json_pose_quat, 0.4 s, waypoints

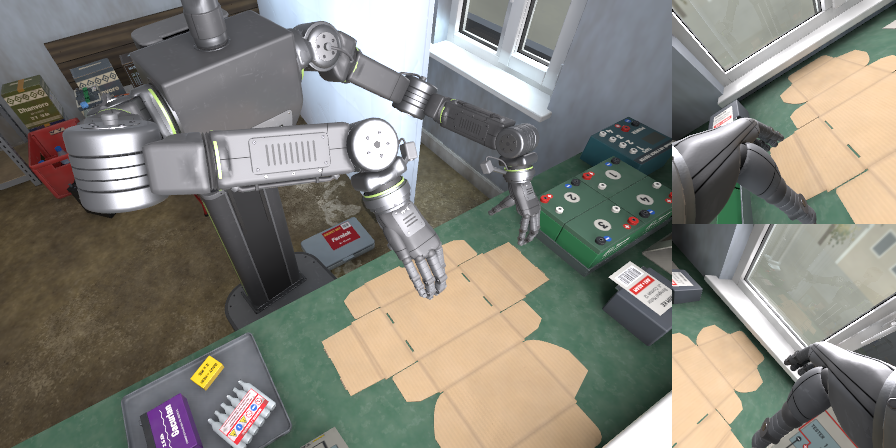R 568 27 1115, 0 0 -100, 100 0 0, 81, tips 13 -10 103, 18 89 104, 3 90 105, -11 90 102, -24 88 86. L 531 397 880, -13 -20 -97, -98 14 10, 81, tips 13 10 103, 18 -89 104, 3 -90 105, -11 -90 102, -24 -88 86. Base. Camera 787 -253 1616, -55 36 -75, 62 78 -8
{"right": {"position": [0.568, 0.027, 1.115], "rotation": [0.000, 0.707, 0.707, -0.001], "gripper": 0.081, "thumb": [0.013, -0.010, 0.103], "index": [0.018, 0.089, 0.104], "middle": [0.003, 0.090, 0.105], "ring": [-0.011, 0.090, 0.102], "little": [-0.024, 0.088, 0.086]}, "left": {"position": [0.531, 0.397, 0.880], "rotation": [0.116, 0.656, -0.745, 0.032], "gripper": 0.081, "thumb": [0.013, 0.010, 0.103], "index": [0.018, -0.089, 0.104], "middle": [0.003, -0.090, 0.105], "ring": [-0.011, -0.090, 0.102], "little": [-0.024, -0.088, 0.086]}, "base": [0.000, 0.000, 0.000]}

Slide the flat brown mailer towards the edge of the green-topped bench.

{"left": {"position": [0.598, 0.368, 0.879], "rotation": [0.044, 0.600, -0.797, -0.059]}}
